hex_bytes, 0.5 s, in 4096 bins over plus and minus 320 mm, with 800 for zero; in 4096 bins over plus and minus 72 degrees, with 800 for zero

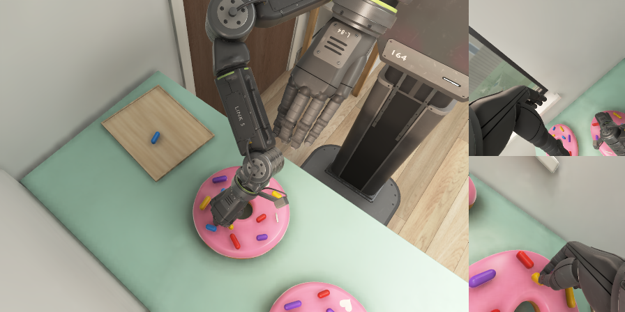R -8 808 272, 0 100 0, -82 0 -58, 0, tips 12 34 105, 14 43 105, 5 37 62, -8 34 55, -18 33 49. L 91 358 274, 0 100 0, 63 0 77, 81, tips 13 10 103, 18 -89 104, 3 -90 105, -11 -90 102, -24 -88 86. Base. Camera 1683, 1 87 49, 100 -1 0

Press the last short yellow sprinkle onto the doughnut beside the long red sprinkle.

8017FE831800800800FFF8027F080880280F8098008017EF8008067F28068077F77FC8057FE800800800000800800800800800800800800800800800800800800800800800800
